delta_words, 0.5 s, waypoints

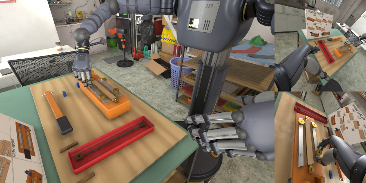R -246 343 631, 0 100 1, 8 1 -100, 29, tips 15 25 124, 24 69 125, 6 68 125, -10 40 66, -21 39 60. L 147 185 214, -19 57 80, 92 -18 34, 96, tips 15 12 123, 21 -106 124, 4 -106 125, -13 -107 122, -28 -104 102. Base. Camera 441, -2 54 84, 100 3 0

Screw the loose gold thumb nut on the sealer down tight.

R right 1 ccw 54 close 1t500500500i500499500m500499500r500500500l500500500 L near 1 B500500500
